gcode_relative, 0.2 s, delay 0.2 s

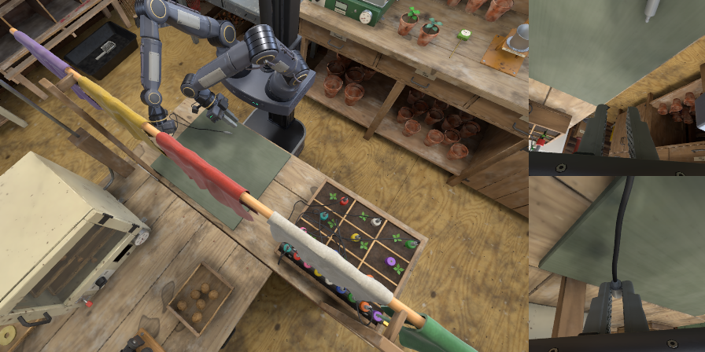R 636 -80 69, 47 44 -76, -70 71 -3, 11. L 393 119 134, -17 62 -77, -90 -42 -14, 20. Base. Camera 794 611 1018, -28 -26 -92, -57 82 -5

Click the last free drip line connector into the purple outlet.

T1 G91 G1 X1.2 Y-46.2 Z13.1 A-1.3 B-1.2 C-4.0 S0.0
T2 G91 G1 X6.9 Y-29.5 Z-21.4 A-0.8 B3.1 C-1.8 S20.2
